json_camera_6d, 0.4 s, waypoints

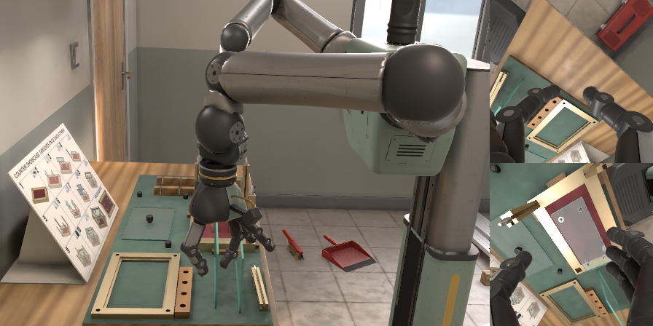R -66 -27 1435, -5 94 32, 93 16 -32, 86, tips 0 -56 146, 23 47 147, 0 48 147, -23 49 147. L -51 166 874, -5 95 32, -78 16 -60, 26, tips 0 23 145, 23 -102 129, 0 -21 146, -23 -99 132. Base. Camera 656, 5 -95 -32
{"right": {"position": [-0.066, -0.027, 1.435], "rotation": [0.358, -0.285, 0.889, 0.932, 0.164, -0.323], "gripper": 0.086, "thumb": [0.000, -0.056, 0.146], "index": [0.023, 0.047, 0.147], "middle": [0.000, 0.048, 0.147], "ring": [-0.023, 0.049, 0.147]}, "left": {"position": [-0.051, 0.166, 0.874], "rotation": [0.617, 0.285, -0.733, -0.785, 0.160, -0.599], "gripper": 0.026, "thumb": [0.000, 0.023, 0.145], "index": [0.023, -0.102, 0.129], "middle": [0.000, -0.021, 0.146], "ring": [-0.023, -0.099, 0.132]}, "base": [0.000, 0.000, 0.000]}

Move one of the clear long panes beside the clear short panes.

{"right": {"position": [-0.048, 0.005, 1.342], "rotation": [0.253, -0.293, 0.922, 0.966, 0.135, -0.223], "gripper": 0.057, "thumb": [0.000, -0.043, 0.145], "index": [0.023, 0.028, 0.147], "middle": [0.000, 0.029, 0.147], "ring": [-0.023, 0.031, 0.147]}, "left": {"position": [-0.051, 0.167, 0.873], "rotation": [0.617, 0.286, -0.733, -0.785, 0.160, -0.598], "gripper": 0.026, "thumb": [0.000, 0.022, 0.145], "index": [0.023, -0.102, 0.129], "middle": [0.000, -0.022, 0.146], "ring": [-0.023, -0.103, 0.128]}, "base": [0.000, 0.000, 0.000]}
